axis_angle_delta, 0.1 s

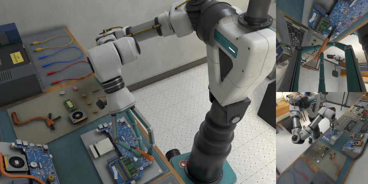R 378 131 108, -22 55 -81, -95 -30 6, 25, tips 0 -9 199, 22 11 200, -21 12 200. Base. Camera 492 487 694, -20 -71 -68, -96 28 0

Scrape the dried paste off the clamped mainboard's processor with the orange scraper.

position: -0.3 1.7 -1.0; rotation: 0.92 0.30 -0.24 1.8; gripper: 1.1; thumb: 0.0 0.9 -0.3; index: 0.0 -0.8 -0.1; middle: 0.0 -0.7 -0.1
base: 0.0 0.0 0.0
